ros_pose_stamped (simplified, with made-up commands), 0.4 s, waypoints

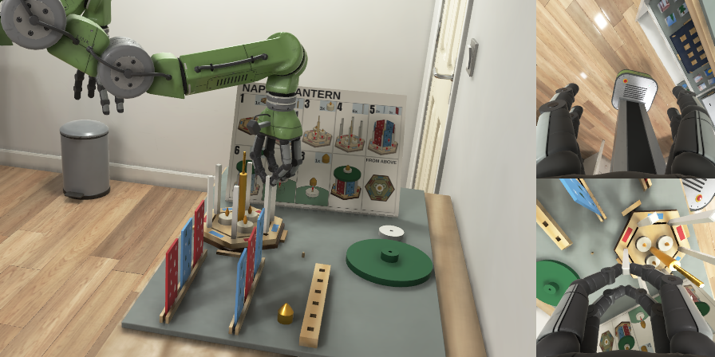R 585 -285 163, 0 0 -100, -35 94 0, 4, tips 18 -9 146, 18 11 146, -18 4 146, -18 -6 146. L 346 171 221, 0 0 -100, 20 -98 0, 126, tips 18 74 147, 18 -74 147, -18 -74 147, -18 74 147. Base. Camera -70 -1344 657, 48 79 -37, 87 -49 7
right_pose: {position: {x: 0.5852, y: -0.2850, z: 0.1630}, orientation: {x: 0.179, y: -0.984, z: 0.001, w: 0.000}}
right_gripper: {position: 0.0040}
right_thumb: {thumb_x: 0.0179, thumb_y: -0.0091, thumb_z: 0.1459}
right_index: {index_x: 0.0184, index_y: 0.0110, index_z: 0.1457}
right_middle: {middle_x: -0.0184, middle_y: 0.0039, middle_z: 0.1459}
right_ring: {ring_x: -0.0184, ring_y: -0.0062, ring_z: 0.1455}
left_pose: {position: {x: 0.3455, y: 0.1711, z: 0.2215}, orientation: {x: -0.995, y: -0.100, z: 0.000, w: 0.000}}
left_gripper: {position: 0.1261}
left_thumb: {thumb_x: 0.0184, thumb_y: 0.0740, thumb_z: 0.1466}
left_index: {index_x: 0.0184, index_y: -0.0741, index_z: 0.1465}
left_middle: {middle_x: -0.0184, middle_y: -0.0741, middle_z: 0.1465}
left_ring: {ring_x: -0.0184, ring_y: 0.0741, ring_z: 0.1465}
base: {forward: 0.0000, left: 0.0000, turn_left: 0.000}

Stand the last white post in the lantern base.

right_pose: {position: {x: 0.5852, y: -0.2862, z: 0.1524}, orientation: {x: 0.183, y: -0.983, z: 0.000, w: 0.000}}
right_gripper: {position: 0.0000}
right_thumb: {thumb_x: 0.0180, thumb_y: 0.0077, thumb_z: 0.1372}
right_index: {index_x: 0.0184, index_y: -0.0135, index_z: 0.1329}
right_middle: {middle_x: -0.0184, middle_y: -0.0201, middle_z: 0.1313}
right_ring: {ring_x: -0.0184, ring_y: 0.0173, ring_z: 0.1320}
left_pose: {position: {x: 0.3456, y: 0.1710, z: 0.2215}, orientation: {x: -0.995, y: -0.100, z: 0.000, w: 0.000}}
base: {forward: 0.0001, left: 0.0000, turn_left: 0.000}
